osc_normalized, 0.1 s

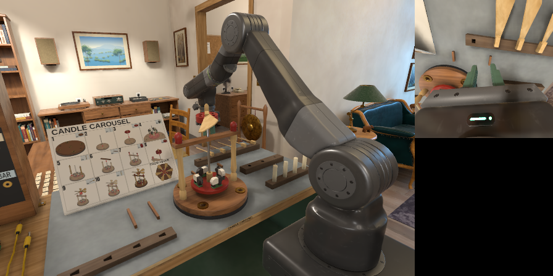R 688 -60 1007, -6 -1 -100, 23 -97 0, 29. Base. Camera -129 443 1319, 82 -49 -31, -53 -85 -4

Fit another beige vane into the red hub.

[0.087, -0.062, -0.081, -0.002, 0.005, -0.109, 0.44, 0.000, 0.000, 0.000]
